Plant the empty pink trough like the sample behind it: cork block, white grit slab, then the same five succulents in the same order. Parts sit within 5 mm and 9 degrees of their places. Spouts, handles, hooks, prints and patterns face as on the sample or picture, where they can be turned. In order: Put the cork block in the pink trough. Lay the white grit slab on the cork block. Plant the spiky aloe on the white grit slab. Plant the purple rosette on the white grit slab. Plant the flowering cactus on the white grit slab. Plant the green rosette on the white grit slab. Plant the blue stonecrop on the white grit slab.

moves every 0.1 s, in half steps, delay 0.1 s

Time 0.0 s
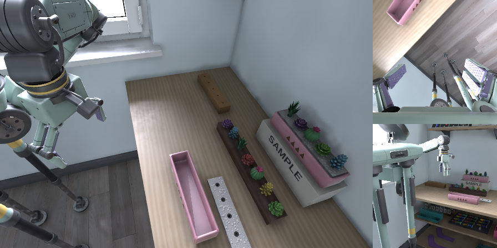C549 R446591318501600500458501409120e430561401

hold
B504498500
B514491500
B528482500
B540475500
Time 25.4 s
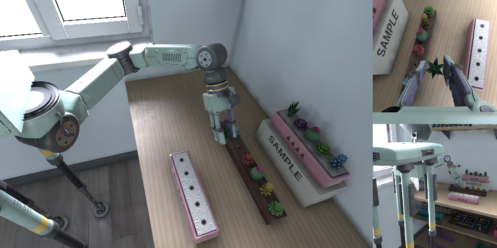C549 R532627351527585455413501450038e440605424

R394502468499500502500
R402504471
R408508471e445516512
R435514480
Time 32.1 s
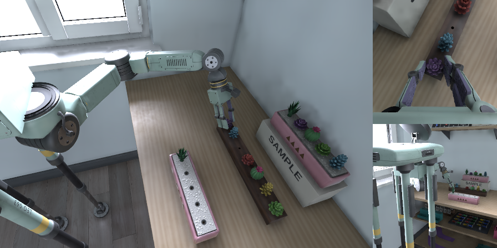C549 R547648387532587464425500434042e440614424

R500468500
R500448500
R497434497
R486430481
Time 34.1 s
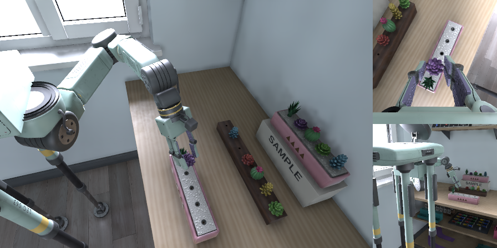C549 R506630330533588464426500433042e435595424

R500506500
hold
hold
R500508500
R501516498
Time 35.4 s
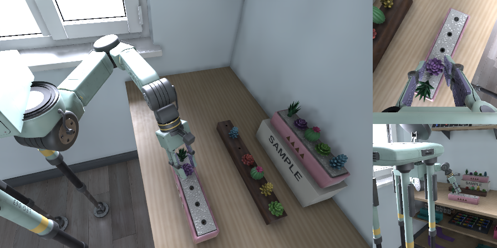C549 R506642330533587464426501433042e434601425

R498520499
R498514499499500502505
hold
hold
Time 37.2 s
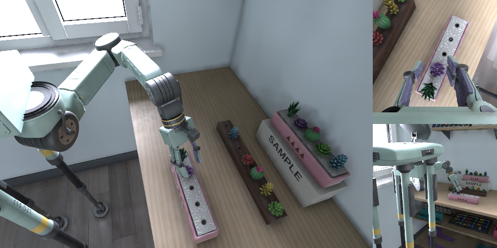C549 R511633330533587464427500432052e440596423

R601486500499498497500
R601494500497496497500
R603496501497496497500
R605498502498496495500
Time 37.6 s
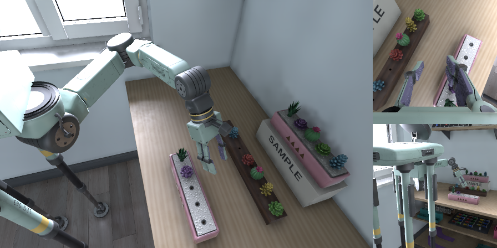C549 R533630330534586463428499431052e454595417

R604502504
R601506502499496497500
R594518502497496497500
R582528501
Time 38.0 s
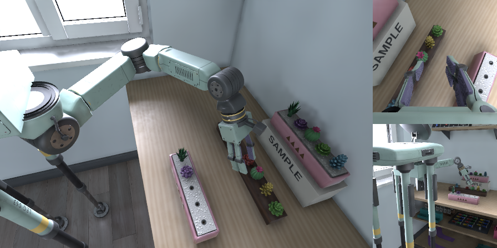C549 R555630330536585463429499429052e466597410

R556532501
R528532501
R508520501
hold
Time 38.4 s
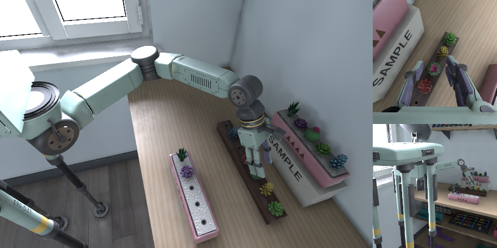C549 R565637330537585462429499429052e470600407

hold
hold
hold
R500512500
R500524500
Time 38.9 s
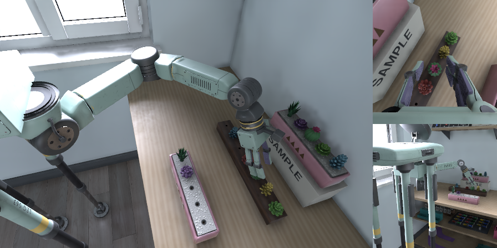C549 R565637330538585462430500429052e470600407

R500536500
R500540500
R500538500
R500528500
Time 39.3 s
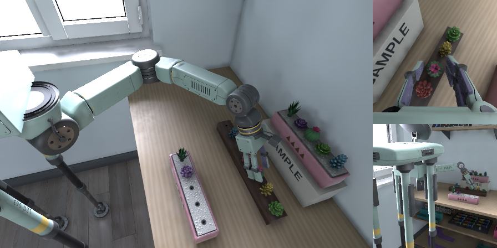C549 R565645330538585462430500429052e470604407

R499516502
hold
hold
R500500500501500498482
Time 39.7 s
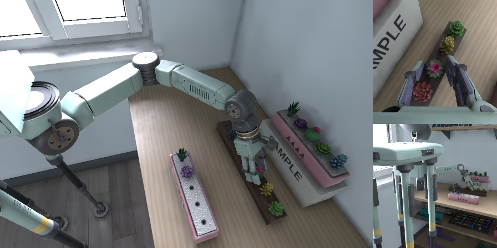C549 R565648331538585462430500429052e469605408

hold
hold
hold
hold
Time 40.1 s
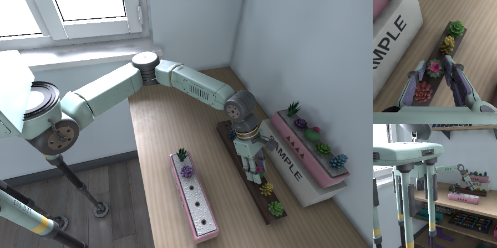C549 R565648331538584463430501429038e469605408

hold
R500496500
R500484500
R500466500
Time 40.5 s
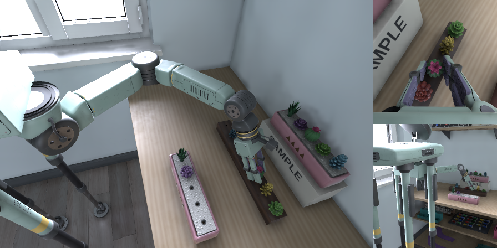C549 R565646331538584462430500429038e469604408

R500446500
R496432498
R473432493
R443442485e477472514
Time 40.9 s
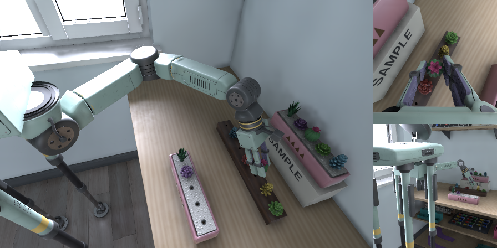C549 R562633330538584463430500429038e469598408

R418460479500498500500e461484527
R404480476e456486529
R396492475
R390498472
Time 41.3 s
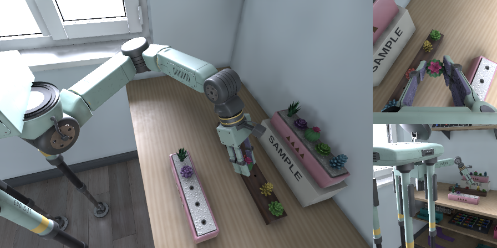C549 R543627325539584463431501428038e459594414

R390502472
R397504473
R398506474499500502500
R410510478
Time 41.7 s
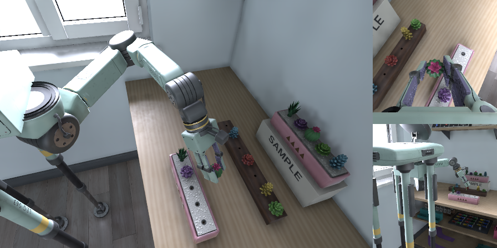C549 R520628320540584463431501428038e450591418

R433514483
R458516487
R479512494
hold
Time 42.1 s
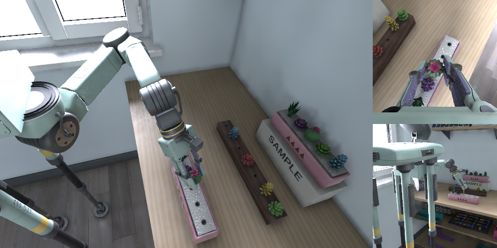C549 R510631317539584463431501428038e446591420

hold
hold
R503508499
R503518499
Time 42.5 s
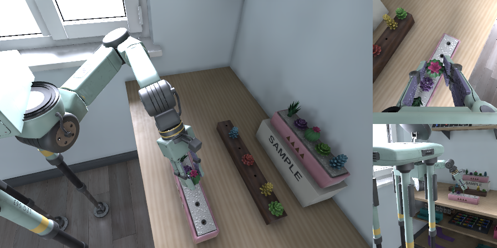C549 R510631317539584463431500428038e446591420

R501522498
R498522499
R500526500
R500528500
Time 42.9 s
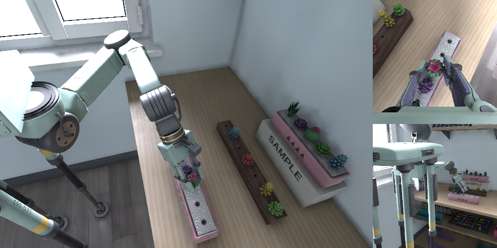C549 R510636317539584463431500428038e446594420

R500530500
R500532500
R500534500
R500532500
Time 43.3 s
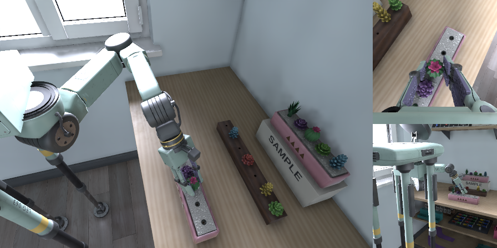C549 R510642317539584463431501428038e446596421

R498522499
hold
hold
hold
R500504500
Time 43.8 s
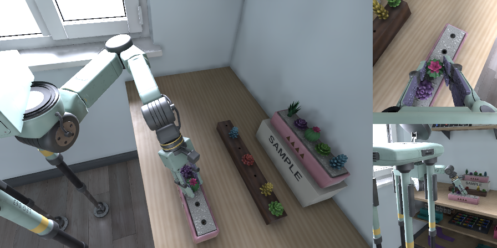C549 R510644317540584463431501428038e446597421

R500498500501500503514
hold
hold
R500498500
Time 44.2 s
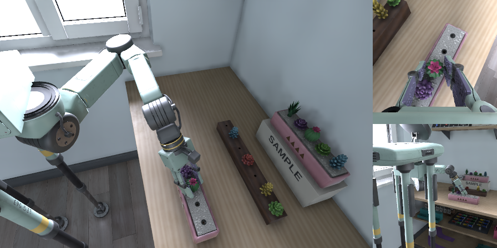C549 R510643317539584463431500428050e447597421

hold
hold
R500498500
R500484500
R503464499
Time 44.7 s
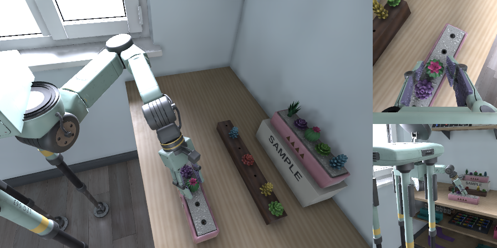C549 R510643317539584463431500428052e447596421

R519442497500498500500
R538428492499496502503
R569440485501494503500
R593464480502492501500
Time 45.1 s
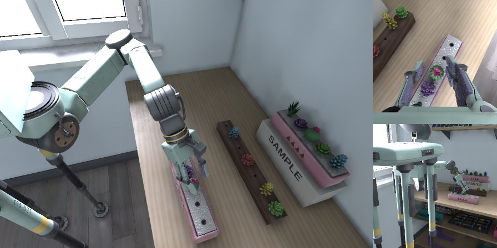C549 R516630316539585464432499426055e453589416

R607486477502490501500
R609500476502490501500
R611506476502490501500
R611508476500490500500
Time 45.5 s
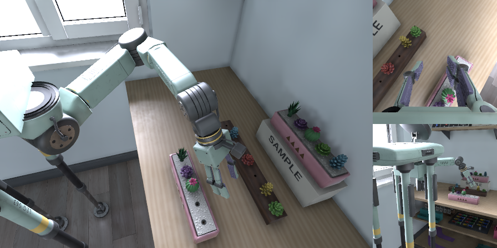C549 R538627311539586468437500422055e468585405

R611510476500490500500
R609514477502490501500
R602526479502490501500
R589536483501490498500
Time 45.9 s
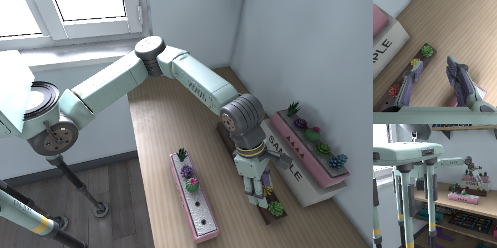C549 R562629305540587471443499418055e482587391

R561540488501492498500
R530536495
R511524500
hold
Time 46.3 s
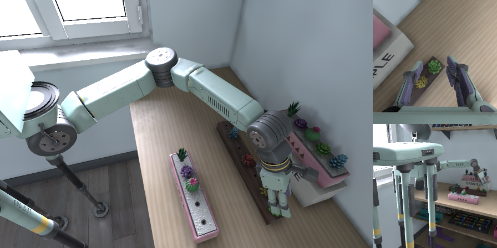C549 R573637303541587473446499416055e487590386

hold
R500502500
hold
hold
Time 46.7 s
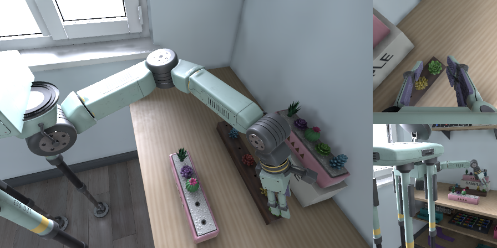C549 R573637303541587473446500416055e487590386

R500512500
R500524500
R500536500
R497538501
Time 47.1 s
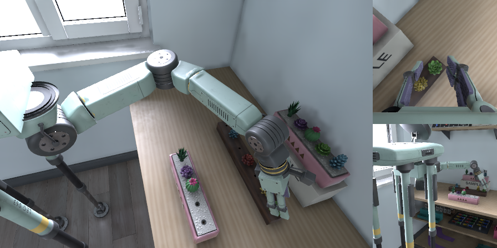C549 R573641303542587473446500416055e487592387

R497536501
R500530500
R500516500
hold
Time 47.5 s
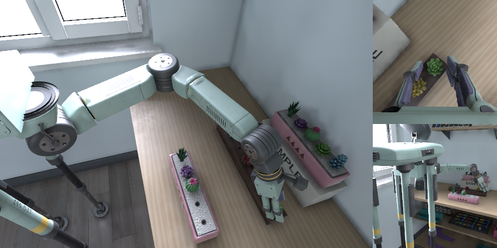C549 R573648303541587473446500416055e487595387

hold
R500500500500500500483
hold
hold
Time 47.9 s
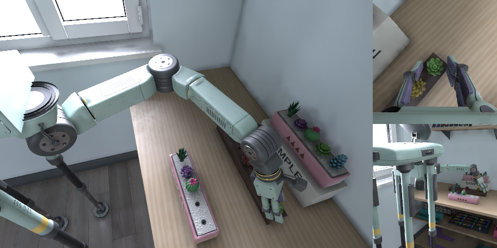C549 R573648303541587473446500416051e487595387

hold
hold
hold
R500498500500500500494
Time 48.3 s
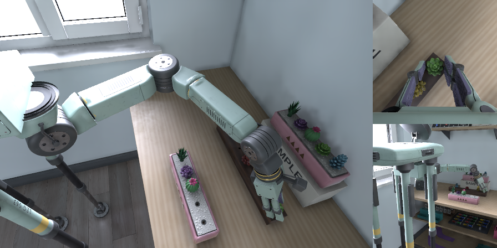C549 R573648303541587473446500416043e487595387

R500482500
R500464500
R500442500
R496432500
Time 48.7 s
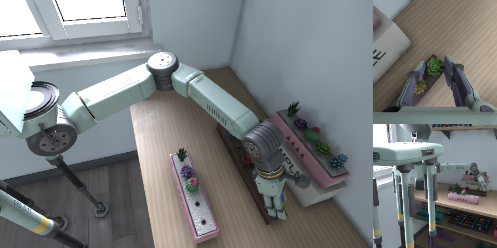C549 R573641303542587473446500416043e486592387

R468430500
R435442501e471470529
R408462503
R394482504
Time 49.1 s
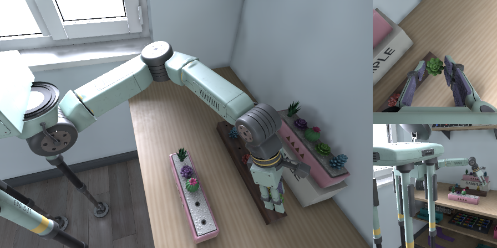C549 R560629304542587473446500416043e481585392

R388494504
R388500504501500503500
R384504502
R386504503
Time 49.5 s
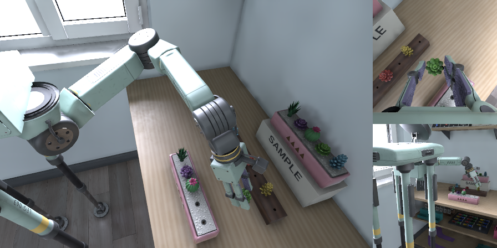C549 R537628304542587474447500415043e471581401

R391506503
R402510503499498502500
R426516502
R454518503
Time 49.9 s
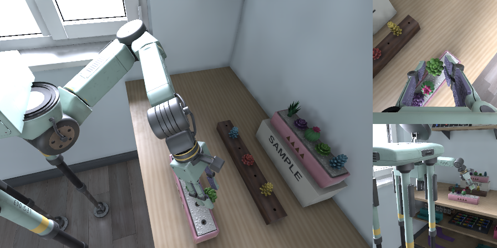C549 R516630305543587474447500415043e462578407

R478512500
hold
hold
hold
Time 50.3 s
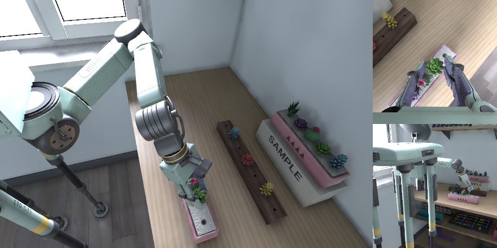C549 R513631305542587474447500415043e462579408

R500508500
R500516500
R500522500
R500524500
R498526499
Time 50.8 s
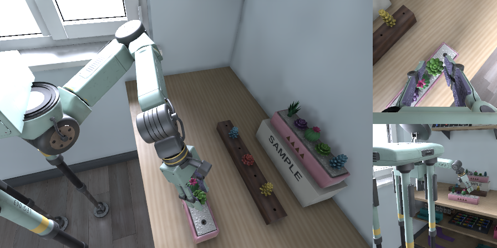C549 R514635305542587474447500415043e462580408

R500528500
R500530500
R500532500
R500534500
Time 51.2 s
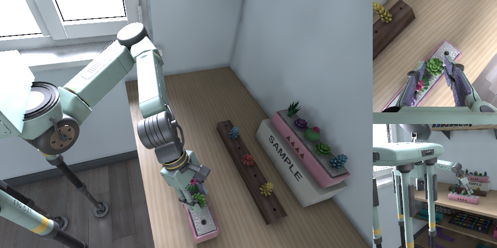C549 R513640305542587474447500415043e463582408

R500532500
R498522499
hold
hold
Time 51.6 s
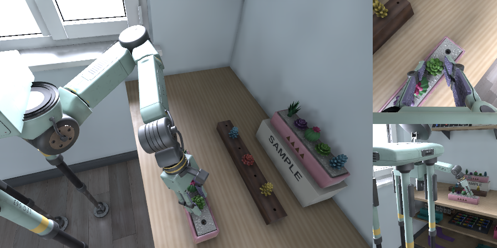C549 R513644305543586474447500415043e464584408

R501506498501500503500
R501500498501500503512
hold
R500498500
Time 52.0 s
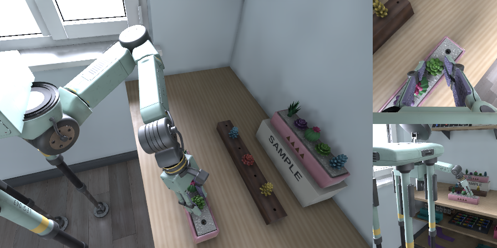C549 R514644305542587474448500415047e464583408

hold
R500496500
R500486500
R501468503
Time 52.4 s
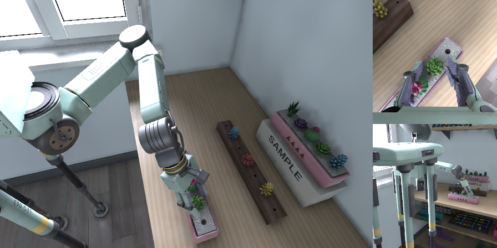C549 R513643305542587474447500415055e464583408

R506444511
R514430525500498500494
R528438548500496500500
R541452573500494500500
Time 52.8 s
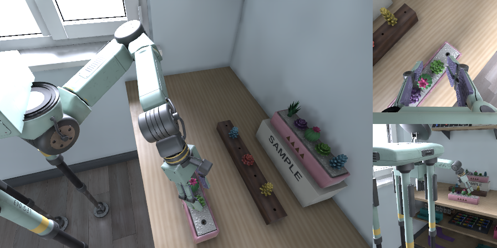C549 R515631309542587474448500415054e458579410

R549472587500492500500
R550486590500492500500
R553494593501492498500
R552498595501492498500
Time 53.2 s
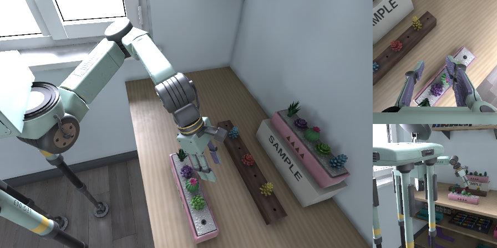C549 R526625327543587477453500412049e448583417

R551498592500492500500
R552498590500492500500
R553500593500492500500
R551500592501492498500
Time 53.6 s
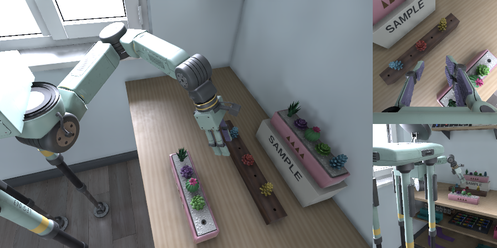C549 R537625347544587479458499409049e443588420

R551506592501492498500
R549518587501492498500
R541538575503492499500
R532552559
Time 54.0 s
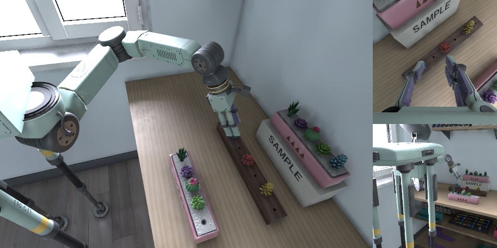C549 R548627366546587481463500407049e442593422

R519550534500496500500e502538505
R507538514e500530504
R502520501e499512502
R500508500
